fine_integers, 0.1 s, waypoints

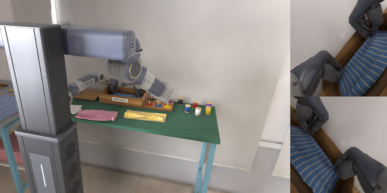R 701 -95 41, 33 0 -94, 88 35 31, 0, tips 15 34 124, 21 48 125, 5 46 126, -13 47 122, -27 49 109. L 700 73 41, 33 0 -94, -89 34 -32, 0, tips 15 -36 124, 20 -48 125, 4 -46 125, -13 -47 122, -28 -49 109. Base. Camera -643 -456 631, 89 20 -40, 24 -97 4
70128,-9472,4092,16223,23427,2782,0,1506,3418,12374,2119,4797,12480,481,4611,12555,-1268,4695,12176,-2722,4921,10943,70049,7271,4085,-16405,23288,-2824,0,1542,-3637,12386,2022,-4783,12478,424,-4618,12467,-1282,-4743,12204,-2782,-4931,10903,0,0,0

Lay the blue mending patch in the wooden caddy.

70464,-9472,3831,16240,23419,2754,0,1662,4988,11868,1956,3954,12164,492,4139,12310,-1266,4748,12171,-2713,4918,10943,70338,7255,3897,-16429,23316,-2800,0,1665,-5280,11781,1957,-3797,12085,430,-4330,12311,-1282,-4738,12205,-2775,-4928,10904,2,-35,0
